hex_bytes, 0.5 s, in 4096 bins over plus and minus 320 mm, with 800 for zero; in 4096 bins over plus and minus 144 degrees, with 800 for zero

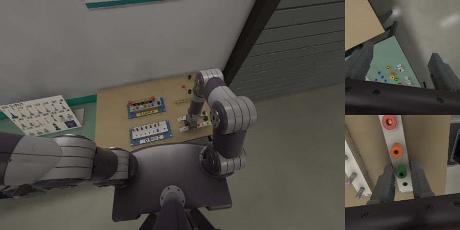R 125 837 340, 0 100 0, 23 0 -97, 30. L -491 563 6, 1 100 0, -37 1 -93, 94. Base. Camera 872, 0 89 46, 100 0 0

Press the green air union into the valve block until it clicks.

8018008027FF802800FFF800800800800800800000800800800
